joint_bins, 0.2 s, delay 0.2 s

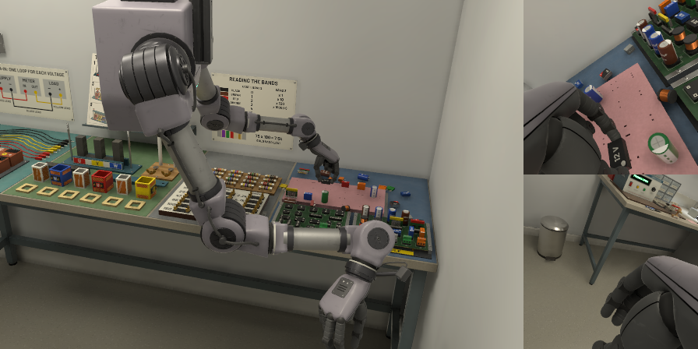R joints 16 -5 73 -39 -113 139, 419 -348 110, 9 -19 -98, -77 -63 5, 26, tips 15 26 124, 22 67 125, 5 67 125, -11 40 66, -27 38 59. L joints 6 35 74 46 -47 -19, 487 523 68, 0 0 -100, -100 8 0, 15, tips 15 -26 124, 22 -68 126, 5 -45 63, -12 -42 56, -28 -39 51. Torso joints 608. Base. Camera 217 -1118 844, 2 91 -42, 100 -1 3

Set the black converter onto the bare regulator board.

128 128 128 128 128 128 69 128 128 128 128 128 128 128 128 128 128 128 128 128 128 128 107 120 160 104 124 151 1 128 128 128 128 128 128 128 128 128 128 128 128 128 128 128 128 128 128 128
